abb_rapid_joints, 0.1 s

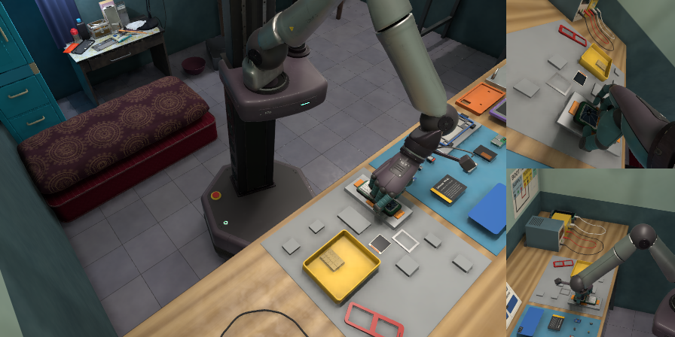R joints -31 43 0 94 137 -60 -50, 521 148 822, 0 0 -100, 33 -95 0, 29, tips 16 17 107, 16 77 107, 7 43 74, -10 40 66, -21 39 60. Torso joints 618. Base. Camera 886 -327 1550, -62 21 -76, 34 94 -2
MoveAbsJ [-31.2,43.4,0.4,93.9,136.8,-60.2,-49.5], vmax, fine, tool0;
g_MoveTo 28.8;
Set_thumb [16.2,16.6,107.0];
Set_index [16.0,77.3,107.2];
Set_middle [6.6,43.4,74.0];
Set_ring [-9.8,40.0,66.2];
Set_little [-21.0,39.4,59.8];
Set_torso [618.1];
Set_base [0.0,0.0,0.0];

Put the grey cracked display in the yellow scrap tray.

MoveAbsJ [-31.1,43.5,0.4,93.9,136.9,-60.1,-49.5], vmax, fine, tool0;
g_MoveTo 27.5;
Set_thumb [16.7,19.6,106.6];
Set_index [16.4,74.9,107.2];
Set_middle [6.6,43.4,74.1];
Set_ring [-9.9,40.0,66.4];
Set_little [-20.8,39.5,59.8];
Set_base [-0.1,0.1,0.0];
